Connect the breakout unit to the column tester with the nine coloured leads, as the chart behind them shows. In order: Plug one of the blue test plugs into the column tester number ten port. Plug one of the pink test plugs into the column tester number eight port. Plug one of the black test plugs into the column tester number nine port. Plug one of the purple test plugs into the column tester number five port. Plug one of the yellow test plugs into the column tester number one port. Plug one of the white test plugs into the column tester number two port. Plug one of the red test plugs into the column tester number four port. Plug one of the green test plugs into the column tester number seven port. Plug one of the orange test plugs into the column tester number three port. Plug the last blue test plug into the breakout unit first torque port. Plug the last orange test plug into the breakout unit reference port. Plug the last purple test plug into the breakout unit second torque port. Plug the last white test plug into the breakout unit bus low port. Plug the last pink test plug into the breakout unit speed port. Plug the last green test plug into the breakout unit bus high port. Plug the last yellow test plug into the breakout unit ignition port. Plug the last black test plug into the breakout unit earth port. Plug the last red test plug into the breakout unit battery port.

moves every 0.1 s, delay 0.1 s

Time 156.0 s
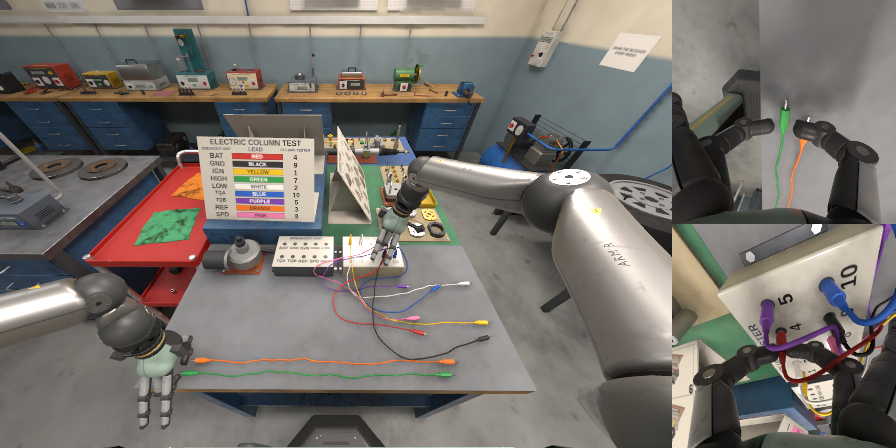C544 R542651385474597503474496404006t500486629i523604628m500509631r477603629e587553318 L402665288500599490500510599018t500519629i523398629m500483631r477397629e356557252 E500544

R502511498
R501499499
hold
hold
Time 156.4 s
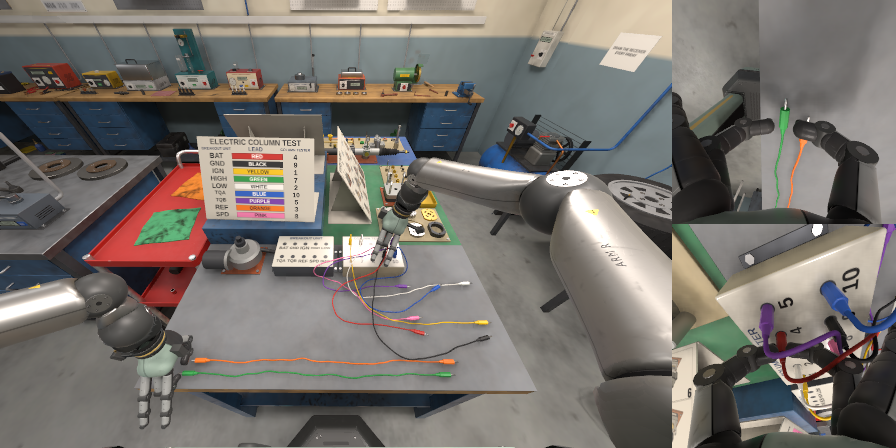C544 R542652385475597502474495404006t500486629i523604628m500509632r477603629e587553318 L402665288500599489500511599018t500519629i523398629m500483631r477397629e356557252 E500544

hold
R501497499
hold
R501499499
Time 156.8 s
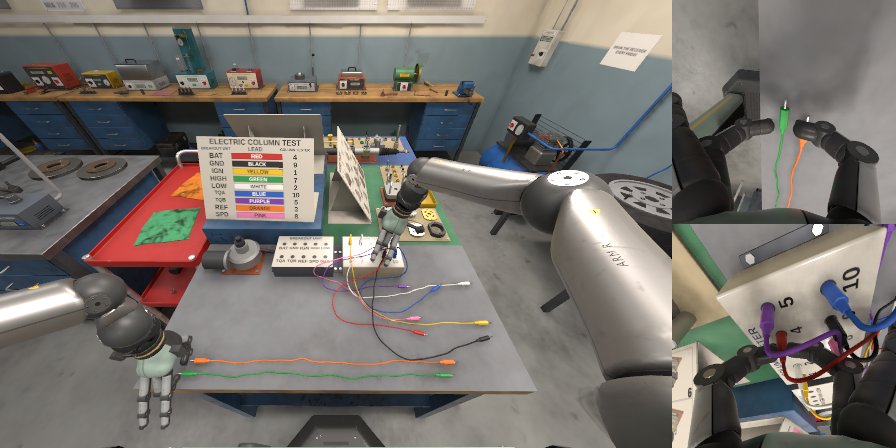C544 R542652385474597502474495404006t500486629i523604628m500509632r477603629e587553318 L402665288500599489500511599018t500519629i523398629m500483631r477397629e356557251 E500544

R501504498
R501508498
R501511498
R501510499
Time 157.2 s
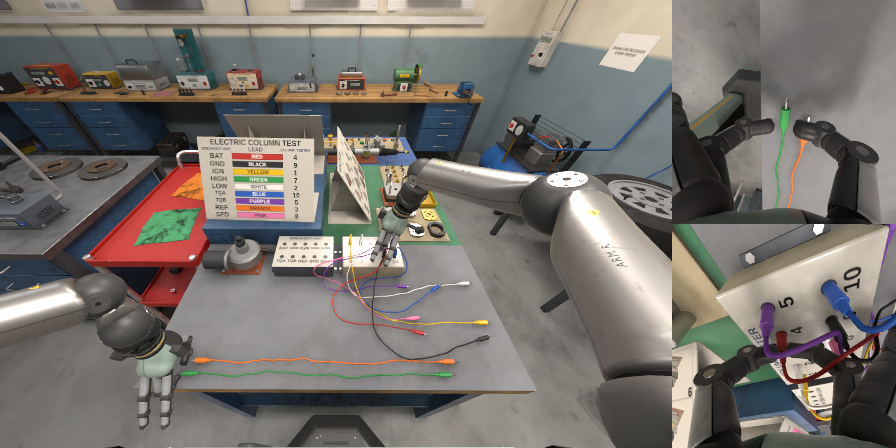C544 R542653386474597503474496404006t500486628i523604628m500509631r477603629e587554319 L402665288500599490500510599018t500519629i523398629m500483631r477397629e356557252 E500544

R502504498
R501499498
hold
hold
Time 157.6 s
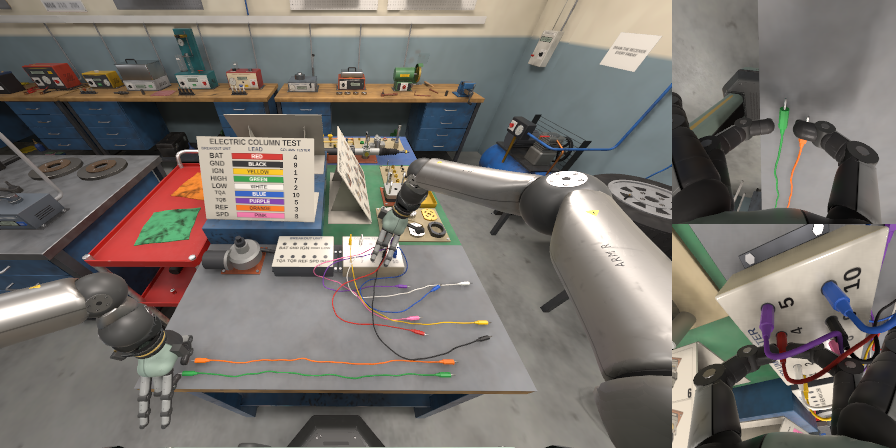C544 R542653385474597502474496404006t500486628i523604628m500509632r477603629e587554318 L402665288500599489500511599018t500519629i523398629m500483631r477397629e356557252 E500544

hold
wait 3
R501499498
hold
hold
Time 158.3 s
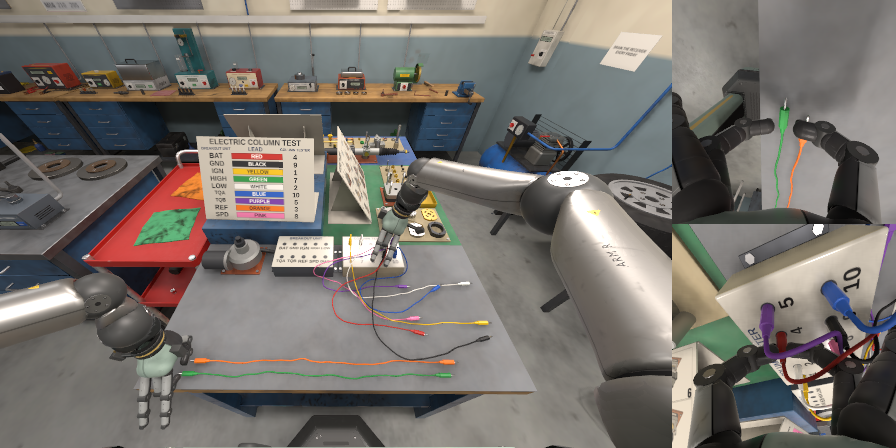C544 R542653385474597503474496404006t500486629i523604628m500509632r477603629e587553318 L402665288500599489500511599018t500519629i523398629m500483631r477397629e356557251 E500544

L500498498t500504500m500497500
L498497497499500500500t500507500m500493500
L495496495498500500500t500510500m500490500
L493495493497500500500t500511500m500489500
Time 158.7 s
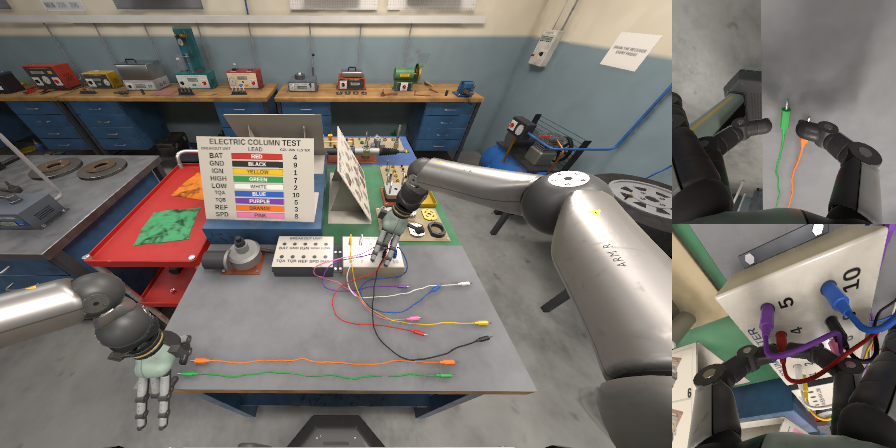C544 R542653385474597503474496404006t500486629i523604628m500509632r477603629e587553318 L401664287501599488500512599027t500523629i523398629m500479631r477397629e356557250 E500544

L490493491496500500500t500512503m500489503
L488491489496500501500t500512508m500489508
L489492490496500501500m500492507
L492494491496500500500
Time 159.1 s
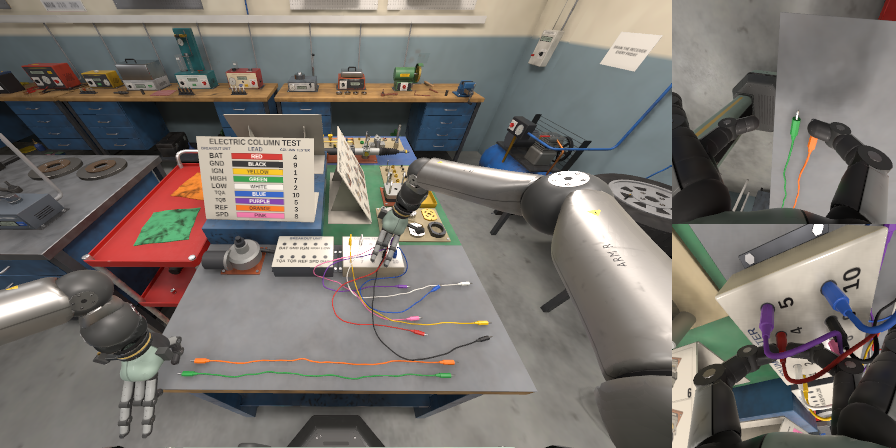C544 R542653385474597503474496404006t500486629i523604628m500509632r477603629e587553318 L396661283500599483500517599054t500536633i523398629m500465636r477397629e355556247 E500544

L495496494
L497498496499501500500t500501501
L499503498499501501500
L500510499
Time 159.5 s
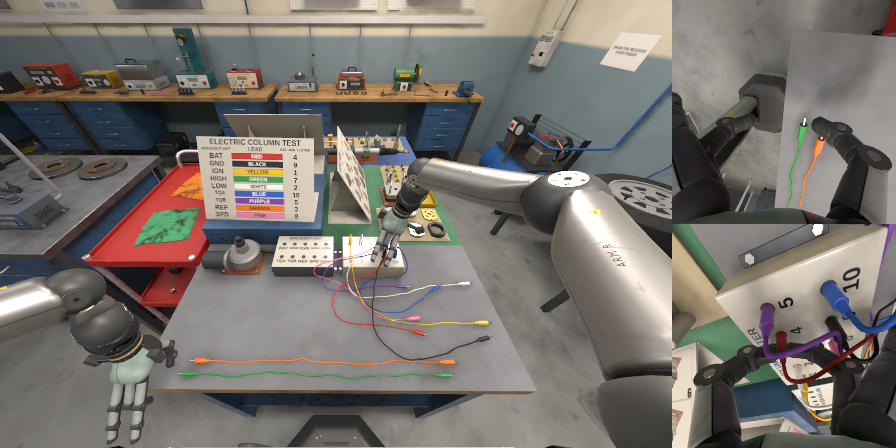C544 R542653385474597503474496404006t500486629i523604628m500509632r477603629e587553318 L394660281500598480500520598060t500540638i523398629m500462638r477397629e355556244 E500544

L501514499
L503515499
L508509499
L512503498
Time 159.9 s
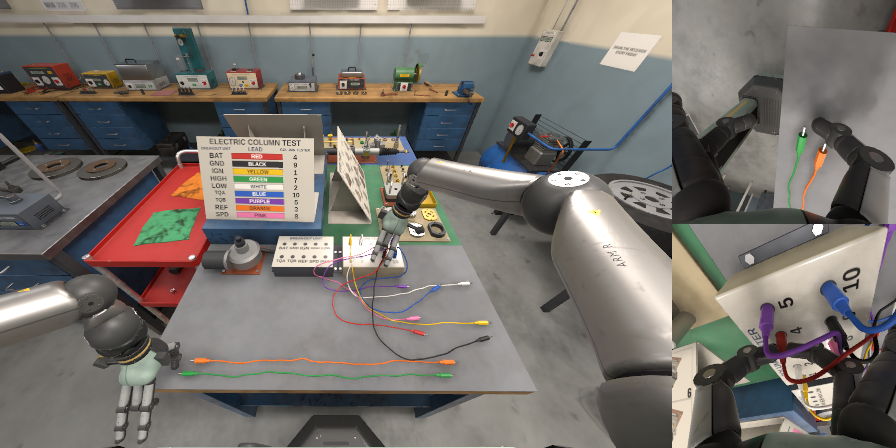C544 R542653385474597503474496404006t500486629i523604628m500509632r477603629e587553318 L394666281500598479500521598060t500539637i523398629m500462638r477397629e355557248 E500544

L514500498
L515499498
L515499498t500501500
L515499499
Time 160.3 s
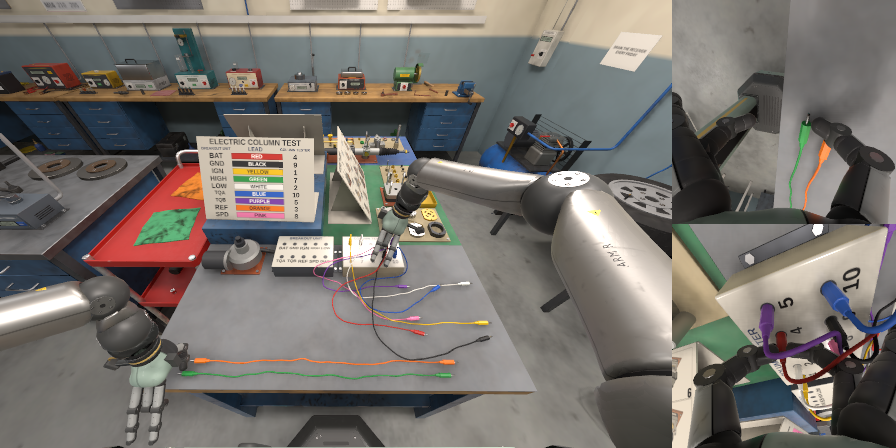C544 R542653385474597503474496404006t500486629i523604628m500509632r477603629e587553318 L400667281499598479500521598060t500539637i523398629m500462638r477397629e356557252 E500544

L515499499
L515499499
L514500499
L513500500
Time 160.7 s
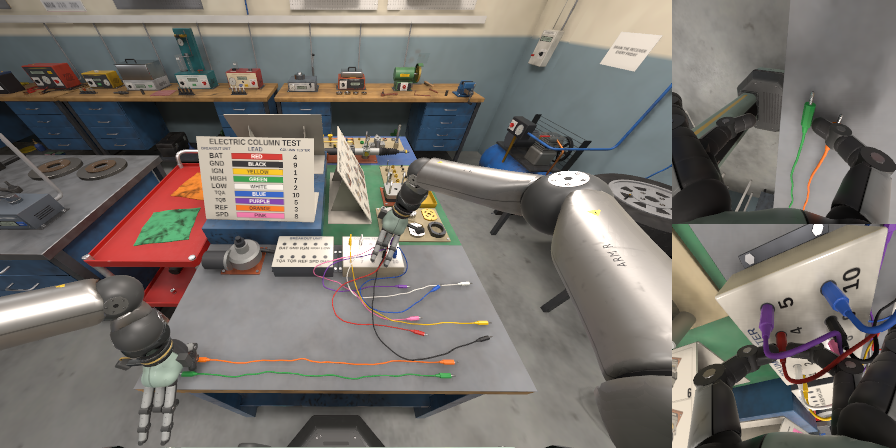C544 R542653385474597503474496404006t500486629i523604628m500509632r477603629e587553318 L406667281499598480500520598060t500540637i523398629m500462638r477397629e357558257 E500544

L509499505e504498515
L504499510e505498515
L502499513e504498513
L501499512e504499512
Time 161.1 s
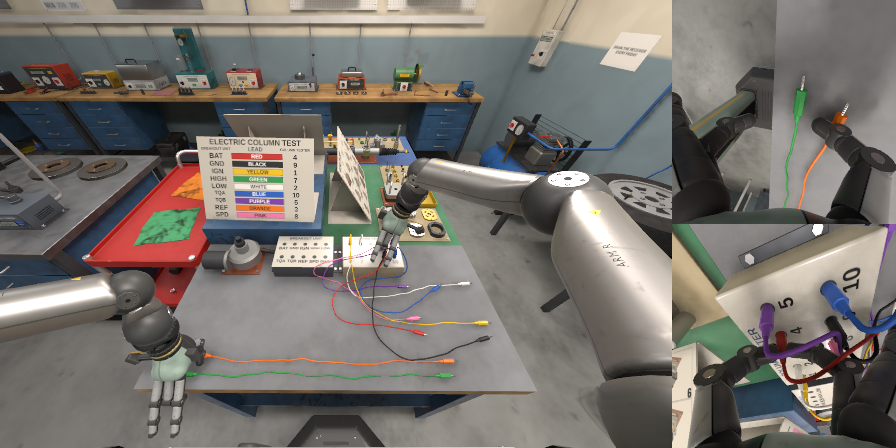C544 R542653385474597502474496404006t500486629i523604628m500509632r477603629e587554318 L409667285499598479500521598060t500539637i523398629m500462638r477397629e359558262 E500544

L501494510e503497509
L501488505
L501484502
L500484499
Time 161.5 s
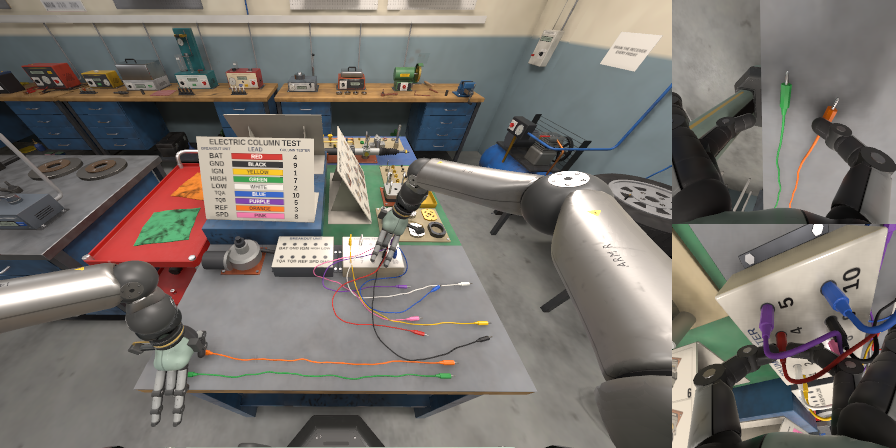C544 R542653385474597502474496404006t500486629i523604628m500509632r477603629e587553317 L409664288500598479500521598060t500540637i523398629m500462638r477397629e360557265 E500544

L500490499
hold
hold
hold
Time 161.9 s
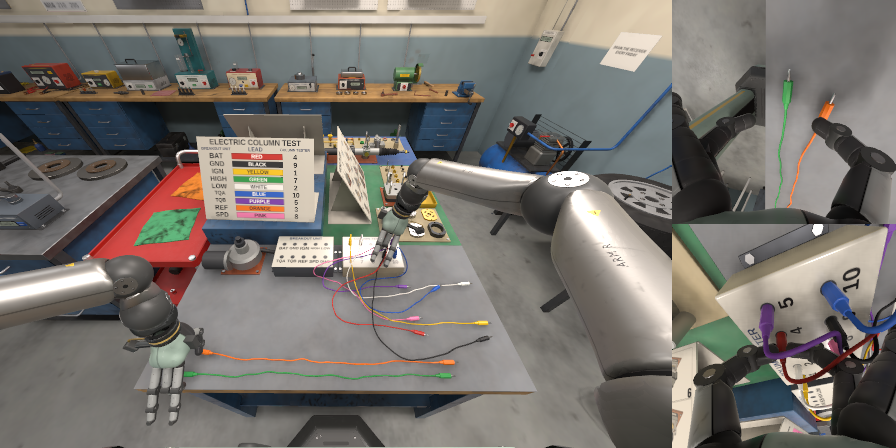C544 R542653385474597503474496404006t500486629i523604628m500509632r477603629e587554318 L409661289500598480500520598060t500540637i523398629m500462638r477397629e359556263 E500544

hold
L501499498
L501499497
hold
hold
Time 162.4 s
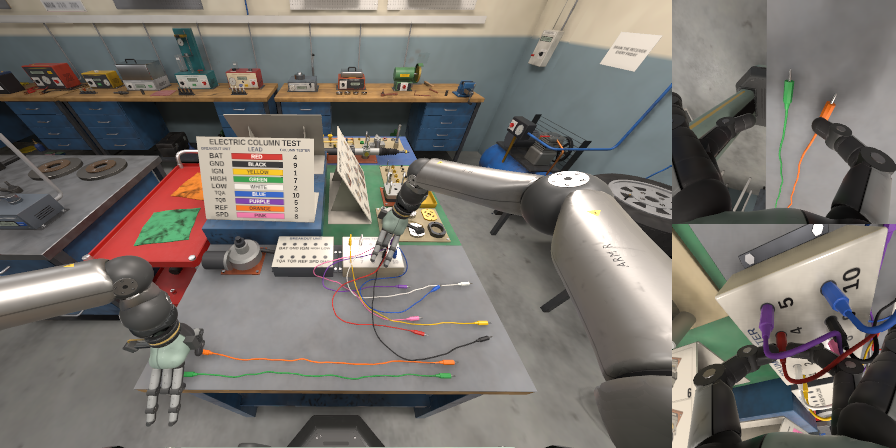C544 R542653385474597503474496404006t500486629i523604628m500509632r477603629e587553318 L409661288500598479500521598060t500540637i523398629m500462638r477397629e359556263 E500544

hold
Rt500500501i500499501m500503498 L500500499t500496495m500504495
Rt500496500m500509498 L499500499t500493492m500507492
Rt500492501m500513498 L498501498501499500500t500490493m500509493
Rt500491501m500512499 L497502498503499500500t500491496m500510497
R500498497t500495500m500505500 L495503498504500500500m500510499
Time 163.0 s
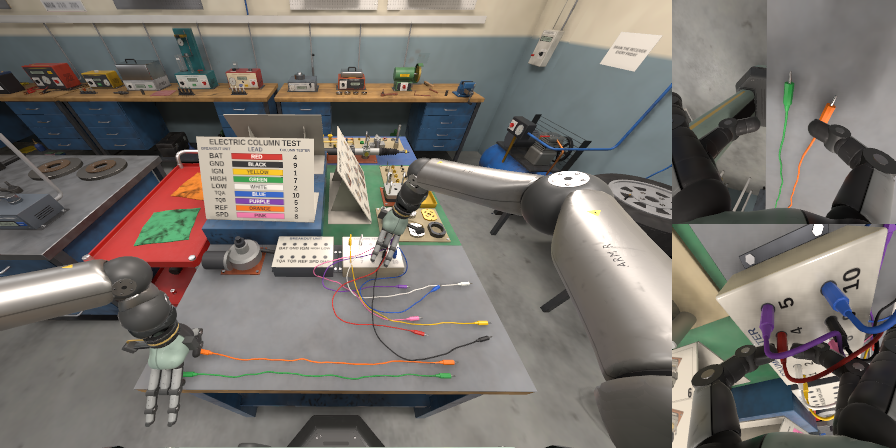C544 R542653385474597502474496404016t500483629i523603629m500516630r477603629e587553318 L408661288500598480500520598047t500533631i523398629m500469631r477397629e359556262 E500544

R499496497t500499500m500501501 L493504497504500500500t500496500m500511500
R495495499 L492504497504500500500t500497501m500505500
R490494501t500501500 L492504498504499500500t500495501m500505500
R488486499501499501500m500499501 L493504499503499500500t500495501
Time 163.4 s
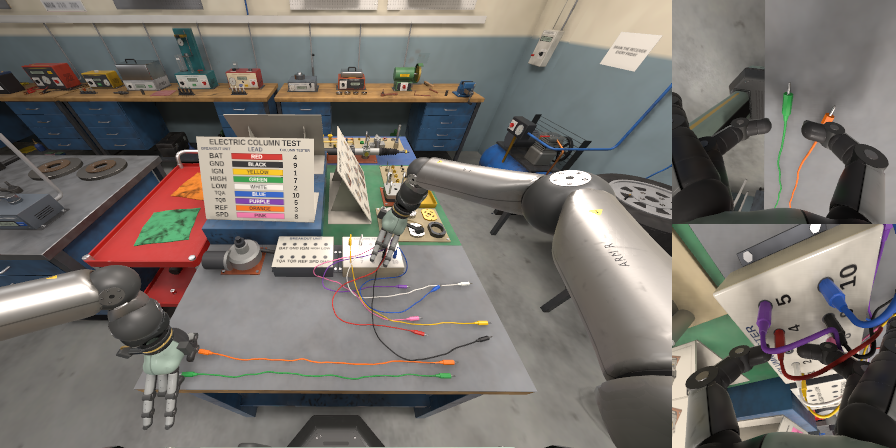C544 R540652385474597503474496404025t500479629i523603629m500521630r477603629e587553318 L405663287500599485500515599029t500527629i523398629m500480631r477397629e357557256 E500544

R490476494502497503500m500498500 L495503499502500500500t500496500
R494464487503494505500 L498501498502500500500t500496500
R495456480504491507500m500499500 L500500498t500496499
R493462474505488508500 Lt500498498i500501501m500504498r500501500
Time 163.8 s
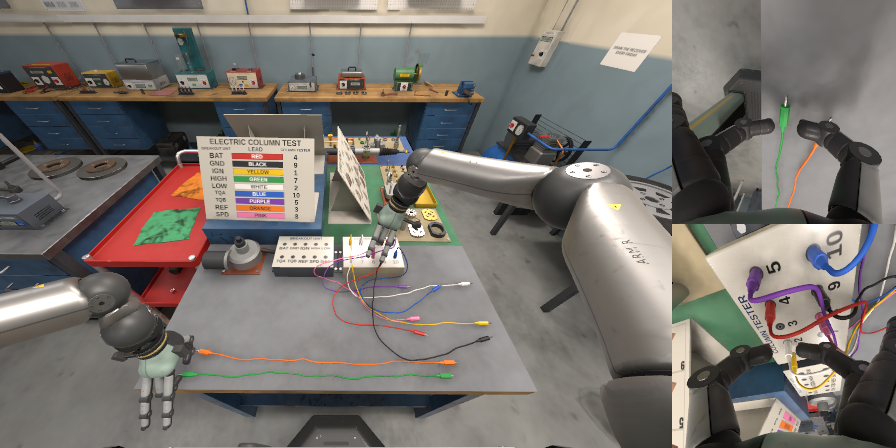C544 R536645383472596504477497403023t500479629i523603629m500520631r477603629e592548316 L403665287500599488499512599022t500523630i523398629m500483631r477397629e356557252 E500544

R490474470506487510500 Lt500499499i500499500m500500499r500500499
R488483468507486511500 Lm500501500r500500499
R488487468507485511500 Lt500499501m500498501r500498499
R488489468506485511500e524502483 Lr500500501
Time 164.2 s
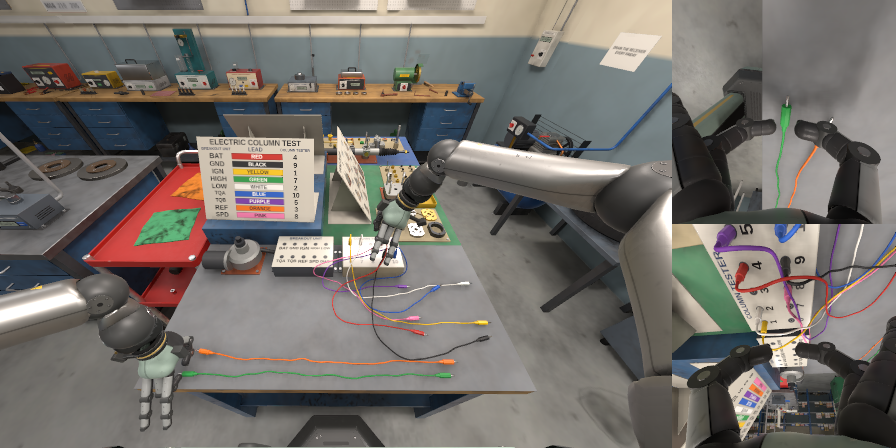C544 R531629371457590506497505400022t500479629i523603629m500519631r477603629e606545308 L402665288500599489499511599018t500520628i523397629m500484630r477398629e356557252 E500544

R488489468506485511500 Lr500500501
R488489468506486511500 Lt500499500
R487489468506486511500
R487489468506486511500 Lr500499499
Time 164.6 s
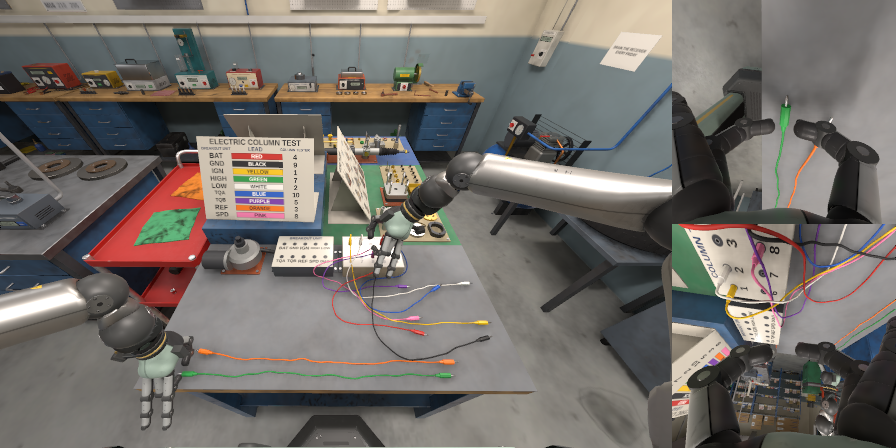C544 R525624358442582504517516403022t500479629i523603629m500519631r477603629e617546300 L402665288500599489499511599018t500519629i523398630m500483630r477398630e356557252 E500544

R488489467506485511500
R488489468507485511500
R487489469507486511500
R487490468506485511500
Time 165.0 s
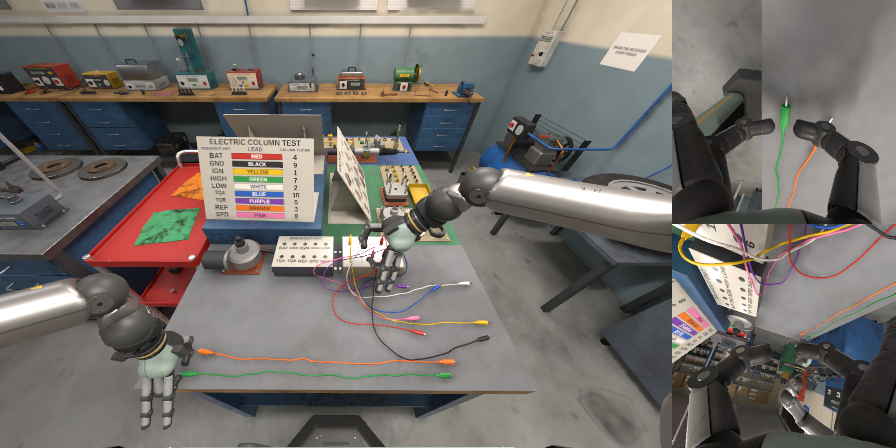C544 R519619344430572498533530411022t500479629i523603629m500519631r477603629e623549294 L402665288500599489499511599018t500519629i523399630m500483630r477399630e356557252 E500544

R488489469506485511500
R488489469506486511500e506503493
R488490472506488510500
R491493479504491507500
